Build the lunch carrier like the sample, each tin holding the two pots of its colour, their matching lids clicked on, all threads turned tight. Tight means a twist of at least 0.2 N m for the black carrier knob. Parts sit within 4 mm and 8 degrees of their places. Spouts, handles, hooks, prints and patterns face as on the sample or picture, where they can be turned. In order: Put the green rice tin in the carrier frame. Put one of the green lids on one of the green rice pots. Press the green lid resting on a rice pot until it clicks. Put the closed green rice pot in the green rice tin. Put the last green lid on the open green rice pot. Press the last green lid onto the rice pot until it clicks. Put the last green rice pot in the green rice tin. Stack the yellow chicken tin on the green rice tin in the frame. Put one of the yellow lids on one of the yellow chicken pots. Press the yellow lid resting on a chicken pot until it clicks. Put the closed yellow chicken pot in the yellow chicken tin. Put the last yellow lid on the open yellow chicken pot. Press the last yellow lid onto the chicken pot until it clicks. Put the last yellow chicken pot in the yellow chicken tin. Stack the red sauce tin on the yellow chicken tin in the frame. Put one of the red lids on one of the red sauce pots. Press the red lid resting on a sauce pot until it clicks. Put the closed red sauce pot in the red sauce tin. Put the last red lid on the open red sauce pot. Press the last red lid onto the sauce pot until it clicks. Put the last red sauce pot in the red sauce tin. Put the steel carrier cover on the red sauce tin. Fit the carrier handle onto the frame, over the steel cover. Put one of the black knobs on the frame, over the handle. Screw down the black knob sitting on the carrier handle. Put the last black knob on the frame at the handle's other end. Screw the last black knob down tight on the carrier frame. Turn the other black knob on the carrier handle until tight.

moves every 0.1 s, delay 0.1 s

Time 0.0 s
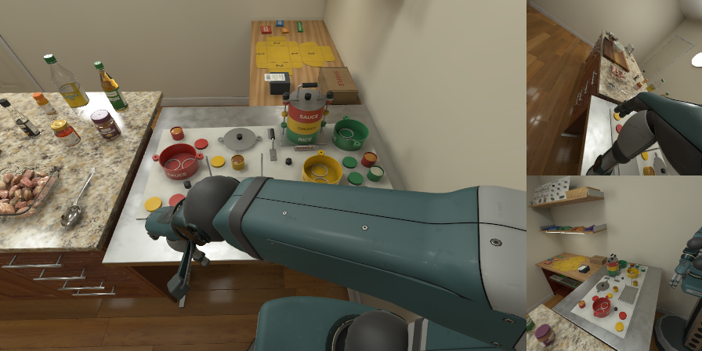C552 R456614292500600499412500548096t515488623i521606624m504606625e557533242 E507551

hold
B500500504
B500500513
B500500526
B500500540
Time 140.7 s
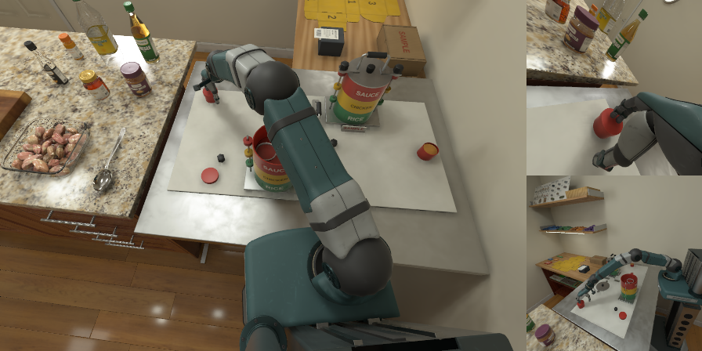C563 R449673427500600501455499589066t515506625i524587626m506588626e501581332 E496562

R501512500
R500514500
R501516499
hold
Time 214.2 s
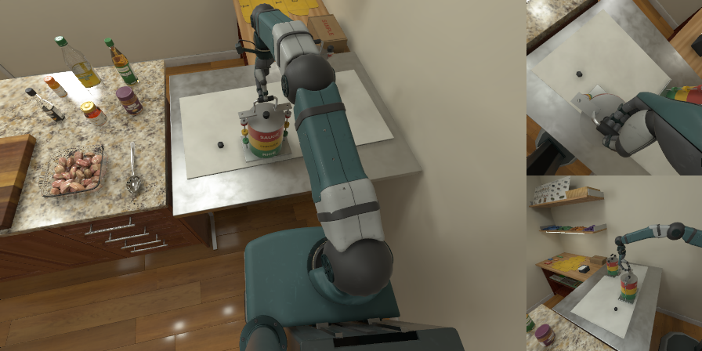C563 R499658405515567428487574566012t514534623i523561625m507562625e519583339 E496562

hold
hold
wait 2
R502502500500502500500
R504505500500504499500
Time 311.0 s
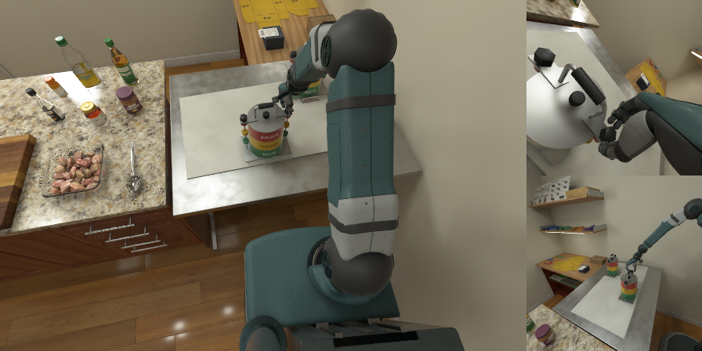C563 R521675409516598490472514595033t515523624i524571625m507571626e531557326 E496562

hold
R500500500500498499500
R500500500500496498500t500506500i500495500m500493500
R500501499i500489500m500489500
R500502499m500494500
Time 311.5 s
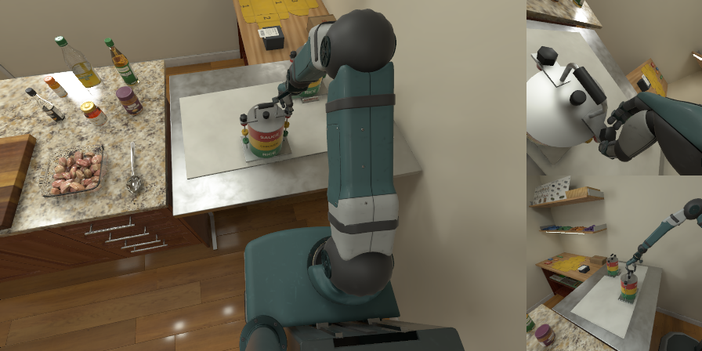C563 R521675409518598490469515594028t515525624i524569625m507568626e531557326 E496562

Rt500504500i500495500m500495499
Rt501507498i499497499m500495498
Rt503524491i498489496m499487494
Rt505538482i497482492m498480490
R500500500t504537482i497481492m498479490
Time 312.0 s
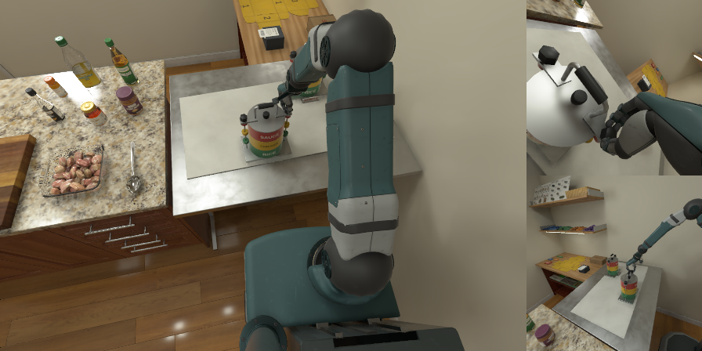C563 R521675409518598490469515594018t515530624i523562625m507563625e530557326 E496562

R500500501500501501500t504536483
R502499502499507503500t503534484i498485494
R504499502498513507500t503533485i498486495m504481491
R505499502498518509500t502530487i498488496m504483492
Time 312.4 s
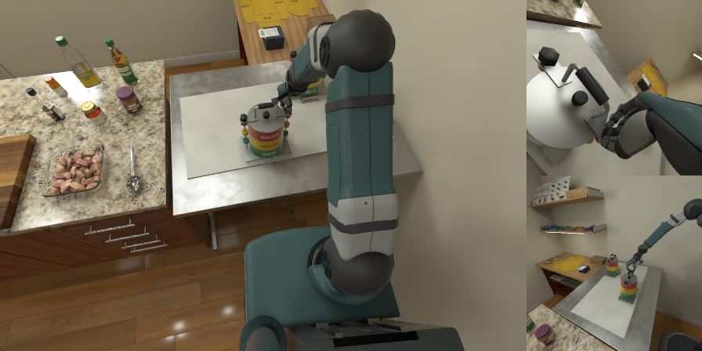C563 R521675409516598489471515595013t516532623i523558624m501562625e531557326 E496562

R505500502498520510500t500527489i498490496m502485493
R504500501499521511500t499524491i498492497m500486494
R504500501499521511500t499520493i498494498m501488495
R504501500500521511500t499518494i499495498m501489496
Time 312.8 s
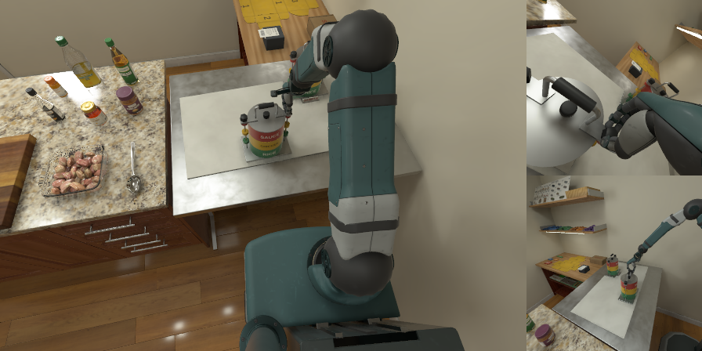C563 R521675409499599486495514599015t516531624i524558624m505563625e532557326 E496562

R505501500501521511500t500517494i499496498m500489496
R505501499502521512500t501516495m500490497
R504501499502521512500t501518494m499488496
R504501498503521512500t502523492i498494498m499486495
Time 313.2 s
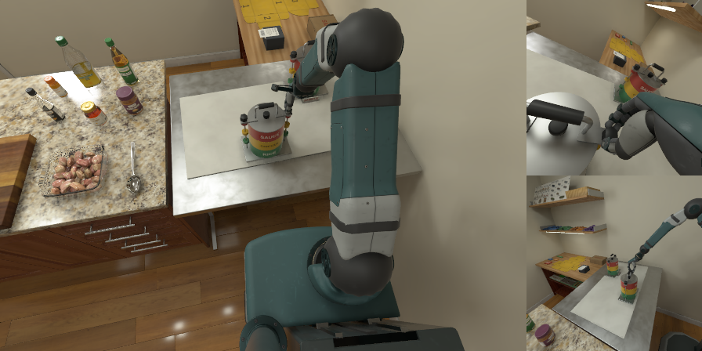C563 R522675410480598491522514597016t514530624i524559624m507563625e533556326 E496562

R504501498503520512500t503525490i498492497m499485494
R504501497503520513500t504527490
R504501497503520513500
R504500497503518512500
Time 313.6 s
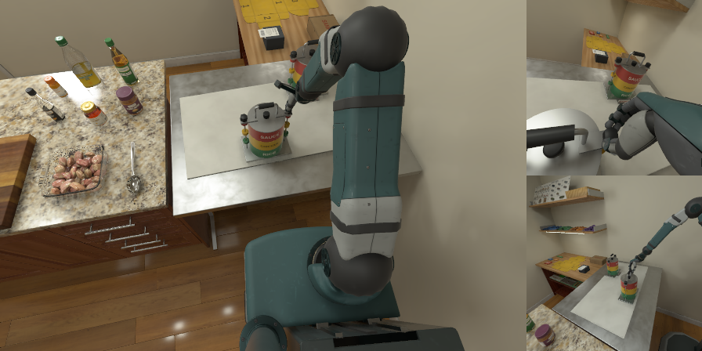C563 R522675410463593504545515588016t513530624i524559624m507563625e534555325 E496562

R503500497503515511500
R502500497501510507500t505526491
Rt505525491i498493497m499486495
hold
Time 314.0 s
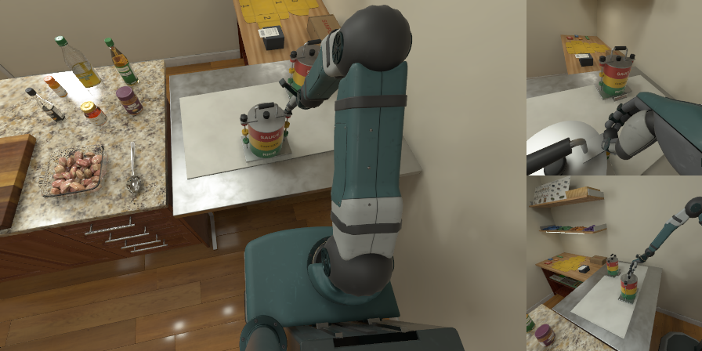C563 R522675409452586516559518578017t513529624i524559624m507563625e535555324 E496562

Rt504524492m499487496
Rt503518494i498494498m499490497
R500499499t500506498i499498499m500497499
R500498499t499499500i500501500m500501500
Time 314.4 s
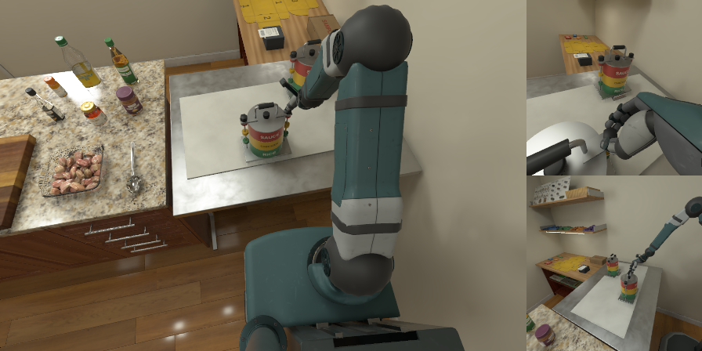C563 R522675409452586516560519578017t515529624i524560625m507563625e535555324 E496562

Rt499497500i500503500m500503500
Rt499495500i500504500m500505500
Rt500493500i500509500m500508500
Rt500496500i499510500m499505500
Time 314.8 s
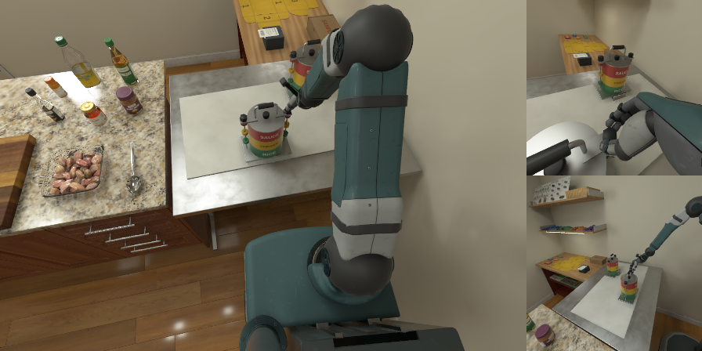C563 R522675409452586516560519577024t514525624i524563625m507566625e534554324 E496562

R499500500t501499500i500507500
Ri500502500
hold
hold
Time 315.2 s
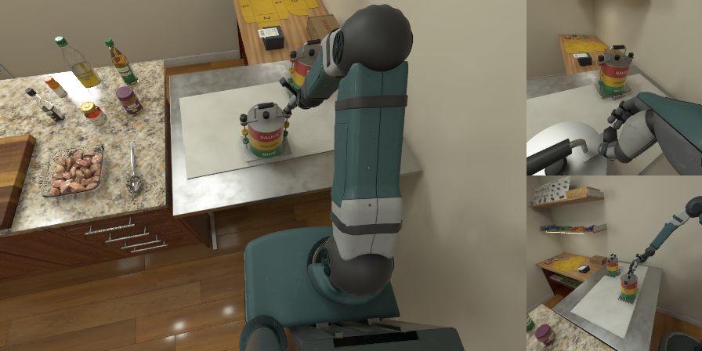C563 R522674409452586516560520577035t515522624i524572625m506571625e534554324 E496562

R499500501498490493500
R498500502496480486500
R496500503495472481500
R496499503494469480500
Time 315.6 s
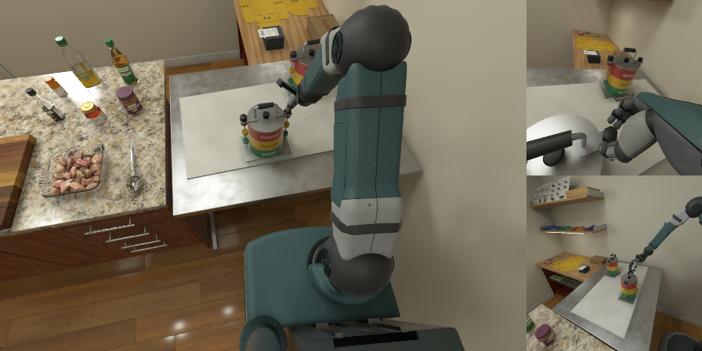C563 R522675409461592505547516587034t515522624i524572625m506571625e534555324 E496562

R496499502495467480500
R495499501496467481500
R495500500498466482500
R495500500500466482500
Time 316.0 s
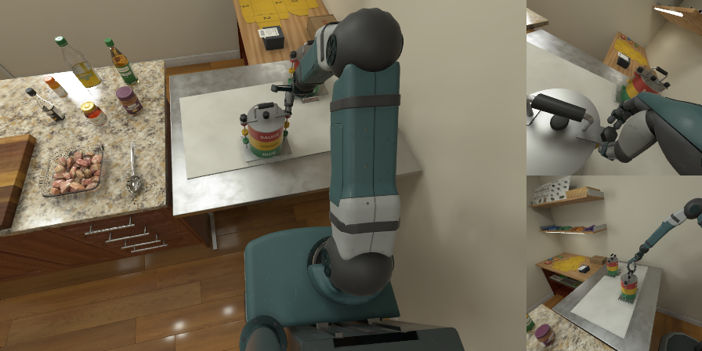C563 R521675409490599486507514599034t515522624i524572625m506571625e533556326 E496562

R496500499502469484500
R497500498503474487500t500506500i500495500m500495500
R498501499502485492500t500511500i500489500m500489500
R499501500501494497500t500502500i500497500m500498500
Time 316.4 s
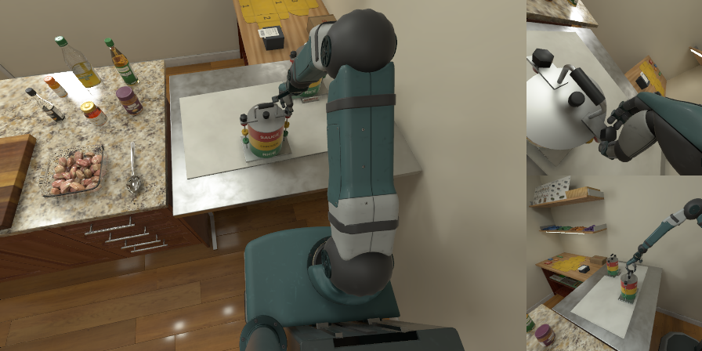C563 R521675409517598490470515594029t515525624i524569625m506569625e531557326 E496562

Rt501512497i499495499m500495498
R500501500t503528489i498489496m499488494
Rt505542479i497481493m499480491
Rt506542477i497481492m499480490
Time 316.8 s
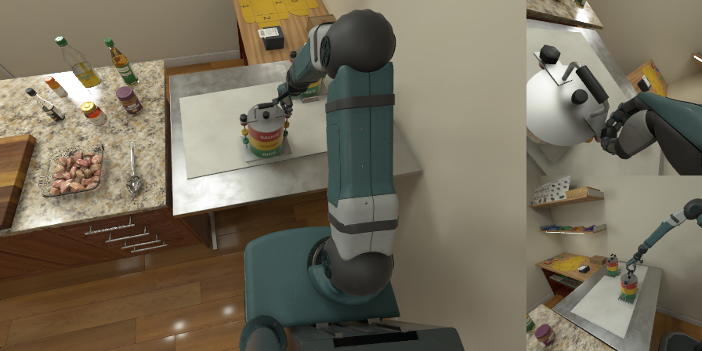C563 R521675409518598491468515594017t515531623i524563624m506564624e530557326 E496562

Rt506542478i497482493m499478490
R500499502499502501500t506542477
R501499502499507504500t506541478m500479490
R503500503498514507500t505538480i498486495m502480491
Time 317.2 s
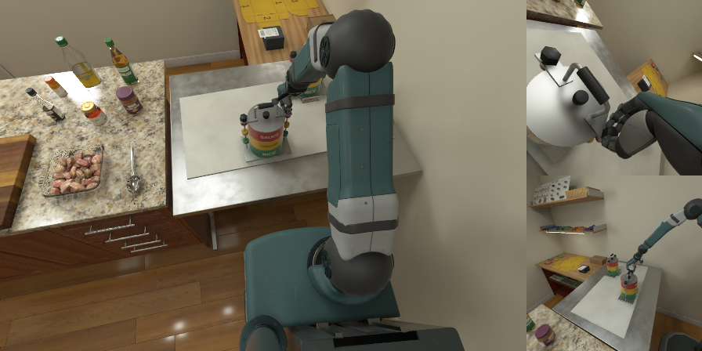C563 R520675409517598490469515594014t515532623i523559624m503564624e530557326 E496562

R504500503498518509500t504535483i498489496m502482492
R504500502498520510500t504533485i498491497m500483493
R504500502499521511500t503530487i498492497m500486494
R504500502499522511500t503527489i498493498m500487495
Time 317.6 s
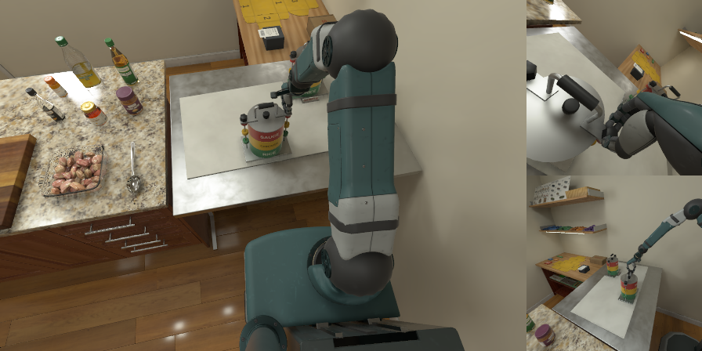C563 R521675409502599486491514599015t515532624i524560624m506564624e531557326 E496562

R505501501500522512500t503525490i499494498
R505501501501522512500t503524491
R505501500501522512500i499495497
R505501500502521512500
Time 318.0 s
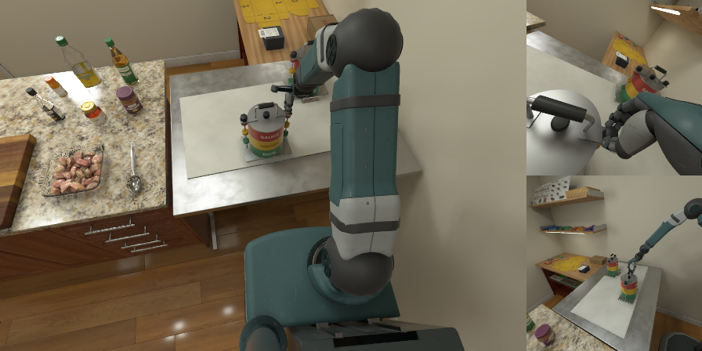C563 R521675409482598490518514597016t514531624i524560624m506565624e533556326 E496562

R504501499503521512500
R504501499504521513500t504529488i498493498m499486495
R505501498503521513500t505532486i498491497m499484494
R505500498503520513500t506533485i497490496m499483493
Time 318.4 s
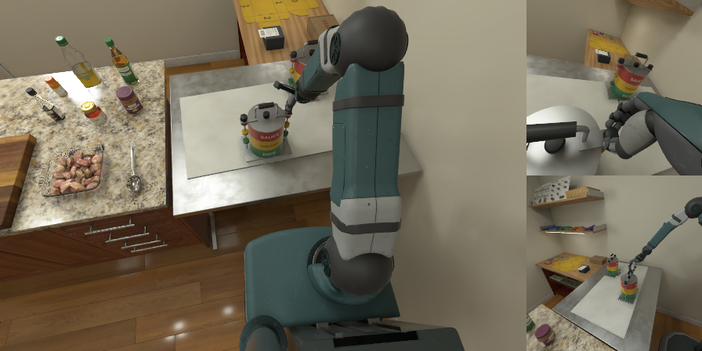C563 R522675410465594502542514590016t513531624i524560624m506565624e534555325 E496562

R504500498503519513500
R504500498503516511500t507532486
R504500498501510507500
hold
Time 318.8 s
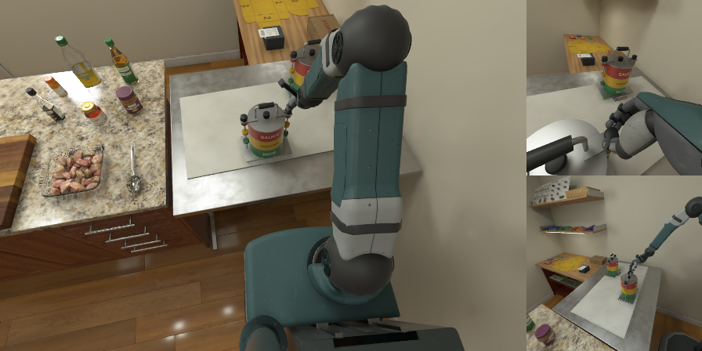C563 R522675409453587515558518579017t512531624i523560624m507565624e535555324 E496562

Rt508532486i498491496m499484494
hold
Rt506524491i499493497m499488496
R502499499500502501500t502508498i499497499m499496499
R502498499t499499500i500501500m500501500
Rt499497500i500503500m500503500
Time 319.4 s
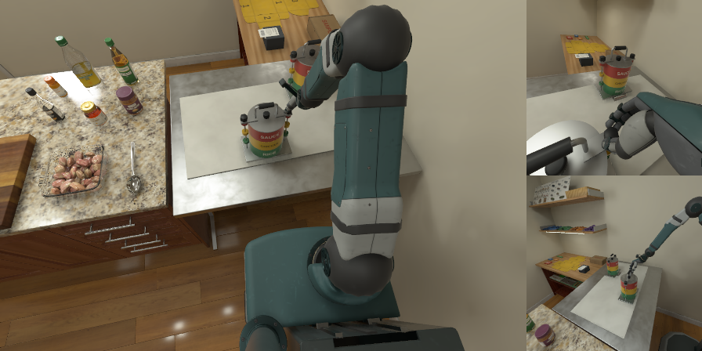C563 R522675409452587516559518578018t513530624i524561624m507565624e535555324 E496562

Rt500496500i500504500m500505500
R500499499t501493500i500508501m500508501
Rt502494500i500508501m500505501
Rt502497500i500505501m500500501
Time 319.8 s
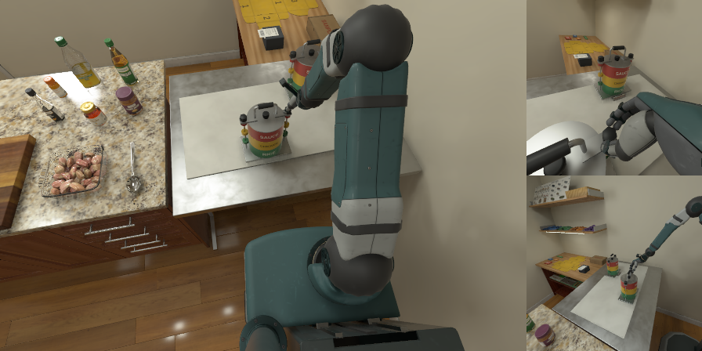C563 R522674409452586516560519578029t513525624i524566625m507571624e534554324 E496562

hold
Rt501501500m500499500
hold
R500500500499499499500
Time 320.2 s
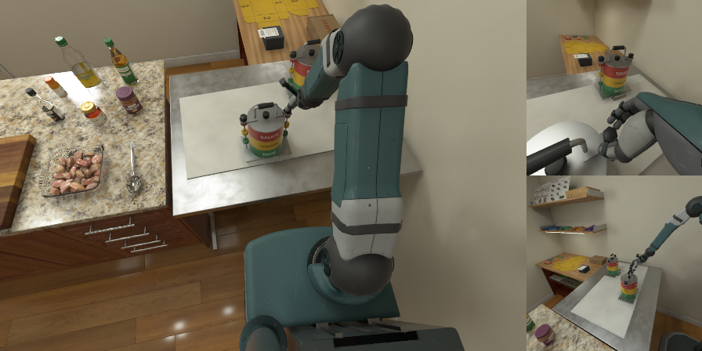C563 R522674409452586516560519578034t515522624i524571626m507571625e534554324 E496562

R499500501498490493500
R498499503496479486500
R497499503494471481500
R496499503494467480500
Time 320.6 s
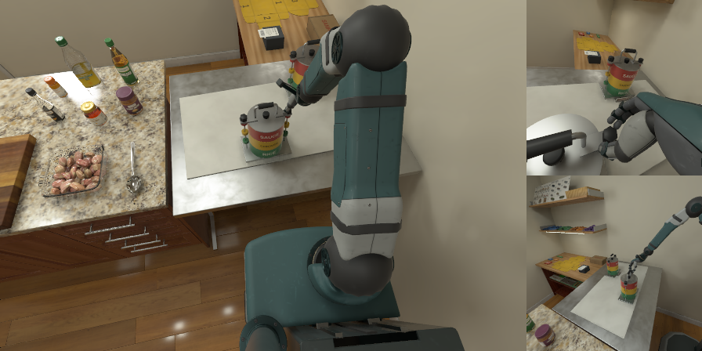C563 R522675409462592504546515587034t515522624i524571626m507571625e534555324 E496562

R495499502495466480500
R495499501496465480500
R496500500498464481500
R496500499501464481500
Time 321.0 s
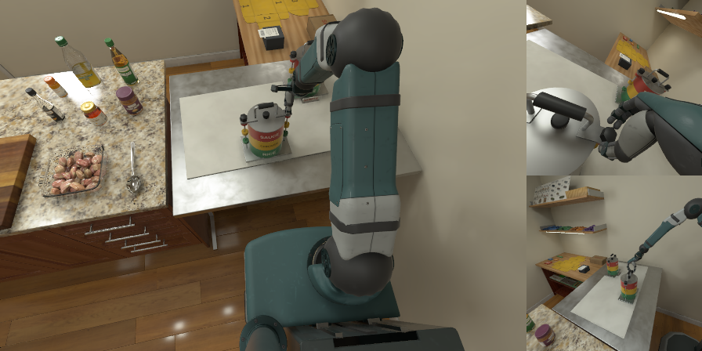C563 R521675409493599486504514599034t515522624i524571626m507571625e533556326 E496562

R496500498504464482500
R495500497506465482500
R495500497507468483500
R497500497507474486500t500506500i500494499m500495500
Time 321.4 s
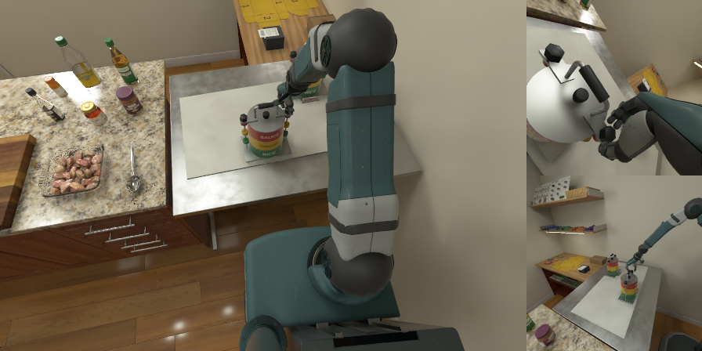C563 R521675409524597496459514590034t515522624i524571626m507571625e530556326 E496562

R499502498505485492500t500511500m500489500
R500502499502494497500i500494500
Rt500504500i500496500m500495500
R499501500t500498500i500496501m500501500
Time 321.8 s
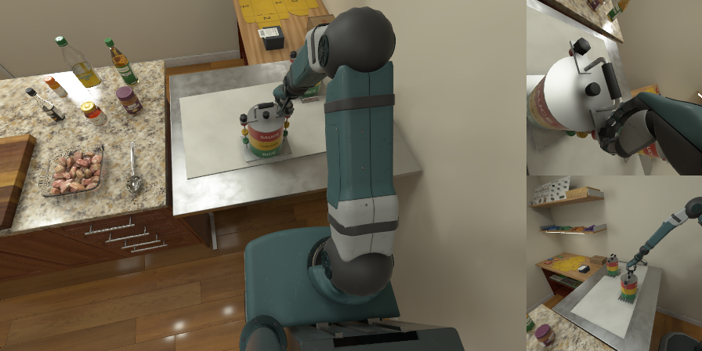C563 R521675409534594507444514582021t515529625i524565625m507564626e529555325 E496562

Rt501510497i499497499m499495498
Rt503527490i498490496m499487494
Rt504531488i498489496m499485494
R500500501500501501500t503528489m499486494
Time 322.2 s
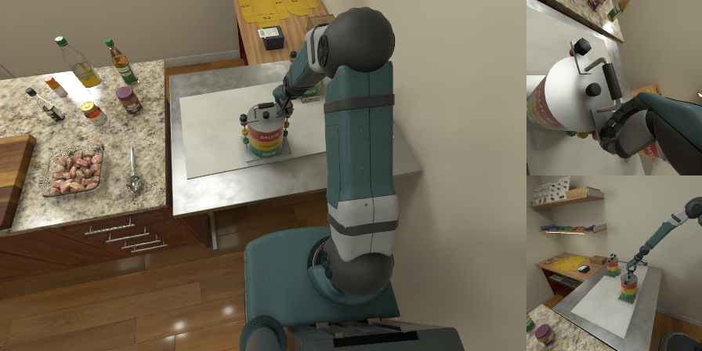C563 R521675409534594507444514582017t515530624i524562625m506563625e529555325 E496562

R501500502498507504500t503530487i498489496m499485493
R502500502495513507500t504533486i498488496m499483493
R502500503494517509500t504535484i498488495m500482492
R503500503494520510500t505533486i498489496m500483493
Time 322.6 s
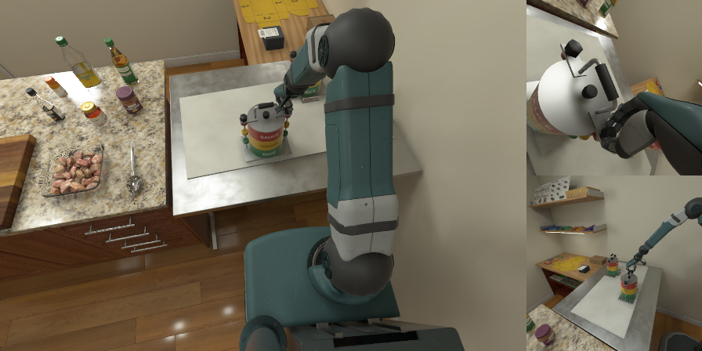C563 R520675409528596499453514587016t513530624i523560624m506563625e530556325 E496562

R504500503495521511500t506531487i499492497m499484493
R504501503496522511500t507529489i499494498m498486495
R505501502497522511500t508526490i499496498m499487495
R506501502498522511500t508525491i499497499m499488496
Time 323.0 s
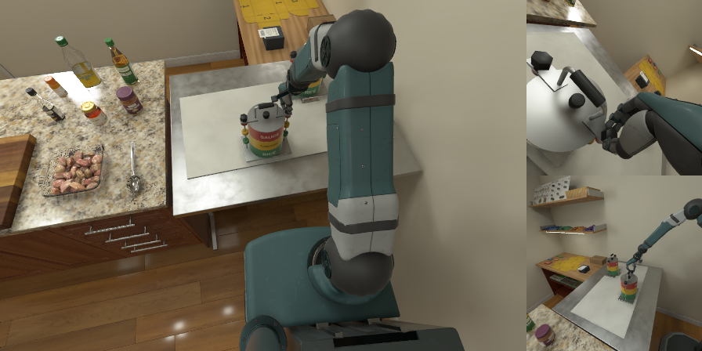C563 R521675409511599488478514596016t511530624i524559624m506564625e531557326 E496562

R505502501498522511500t508523492i499497499m499488496
R505502501499522511500t508524492m499487496
R506502501500522511500
R506503500500521511500t509525491m499486495
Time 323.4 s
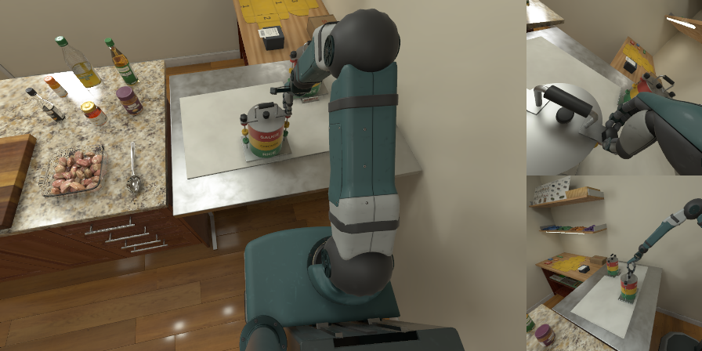C563 R521675410492599487505514599017t511530624i524560624m507565625e532557326 E496562

R506503499501520510500
R505503499501517509500
R504503499501511506500t512527490i498495498m498485495
Rt512528489i498493497m499485494
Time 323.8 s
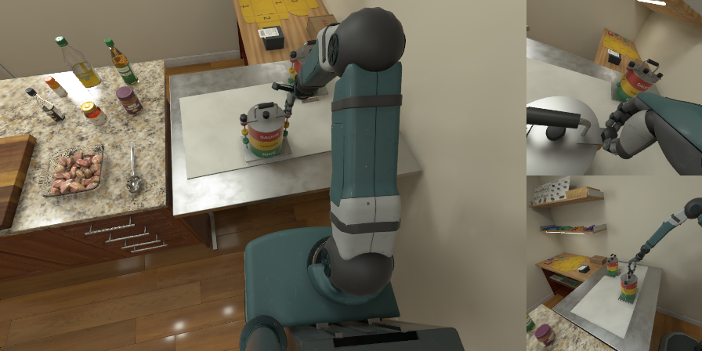C563 R521675410476597493527514595018t511530624i524561624m507565625e533556326 E496562

R500502500t512529489i498492497m499484494
Rm499483493
R500502501499500500500t509523492i499493498m499487495
Rt503508498i500498499m499495498
